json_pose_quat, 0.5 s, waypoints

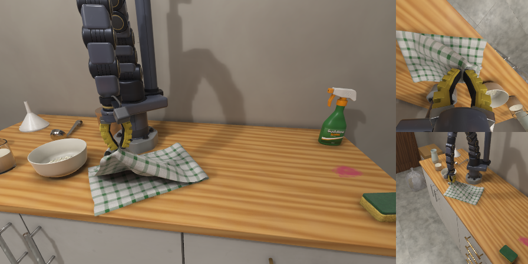R 255 -133 1061, 0 0 -100, -20 -98 0, 3. Camera 713 -247 1297, -71 55 -43, 61 79 0
{"arm": {"position": [0.255, -0.133, 1.061], "rotation": [0.001, 0.995, -0.099, -0.001], "gripper": 0.003}}

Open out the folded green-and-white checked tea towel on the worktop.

{"arm": {"position": [0.273, -0.047, 1.153], "rotation": [0.001, 0.995, -0.099, -0.007], "gripper": 0.005}}
